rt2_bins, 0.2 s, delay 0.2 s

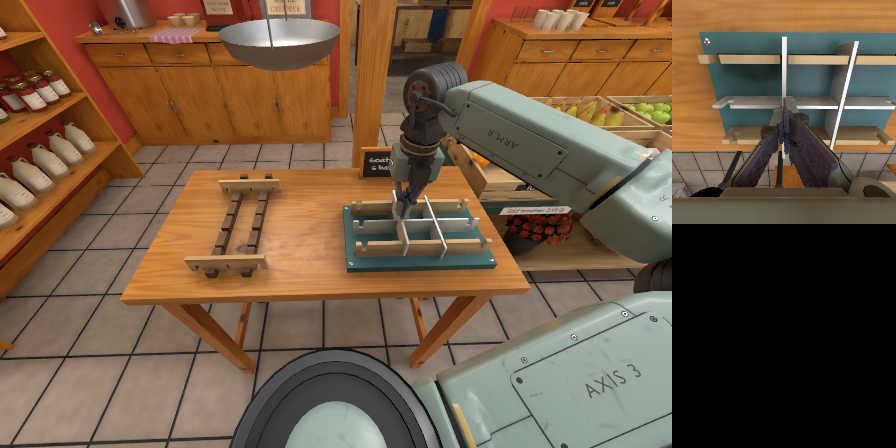R 635 -147 103, 0 0 -100, 3 -100 0, 0. Base. Head 0 48. Camera 235 0 495, 67 0 -74, 0 -100 0

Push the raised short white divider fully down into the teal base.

0 128 128 122 128 128 128 255 128 128 128 128 128
